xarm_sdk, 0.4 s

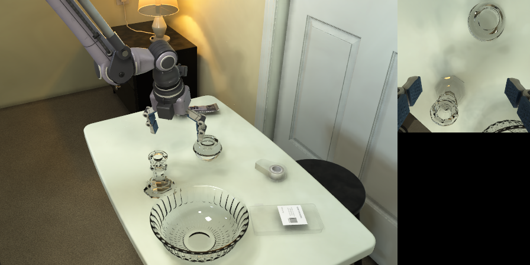R 501 48 794, 20 19 -96, 72 -70 1, 106. Camera 165 -710 1344, 39 74 -55, 89 -46 0
arm.set_servo_cartesian([501.1, 48.2, 794.4, 179.2, -15.9, 46.1])
arm.set_gripper_position(850)

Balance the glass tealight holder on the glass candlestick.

arm.set_servo_cartesian([575.0, 72.3, 764.8, 179.5, -18.1, 30.8])
